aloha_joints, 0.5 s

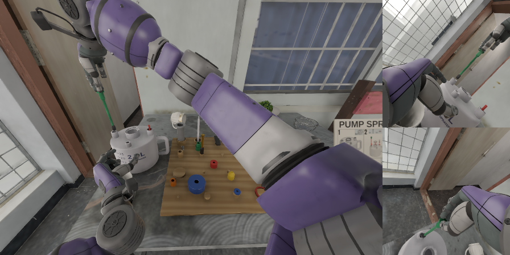R joints 139 24 -67 53 62 -89 31, 711 -189 333, 0 0 -100, 99 -11 0, 6, tips 16 36 123, 23 55 124, 6 59 125, -10 43 56. L joints 87 11 -83 106 -35 -75 158, 560 -159 148, 61 -78 -13, -79 -59 -19, 41, tips 15 -8 125, 15 -86 126, 6 -44 75, -10 -40 66. Torso joints 286. Base. Head -48 31. Camera 182 -67 442, 58 -64 -51, -74 -67 0
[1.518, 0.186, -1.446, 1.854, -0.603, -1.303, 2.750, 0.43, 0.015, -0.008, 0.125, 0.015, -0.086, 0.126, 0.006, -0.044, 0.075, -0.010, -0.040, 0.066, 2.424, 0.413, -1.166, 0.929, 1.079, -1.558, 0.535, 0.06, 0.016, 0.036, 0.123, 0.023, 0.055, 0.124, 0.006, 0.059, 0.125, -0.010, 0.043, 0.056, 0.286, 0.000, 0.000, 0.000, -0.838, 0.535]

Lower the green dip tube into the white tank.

[1.518, 0.186, -1.447, 1.853, -0.602, -1.303, 2.750, 0.43, 0.015, -0.008, 0.125, 0.016, -0.085, 0.125, 0.006, -0.044, 0.075, -0.010, -0.040, 0.066, 2.382, 0.455, -1.155, 1.011, 1.071, -1.533, 0.579, 0.00, 0.016, 0.042, 0.121, 0.023, 0.054, 0.123, 0.006, 0.053, 0.122, -0.010, 0.043, 0.056, 0.286, 0.000, 0.000, 0.000, -0.836, 0.535]
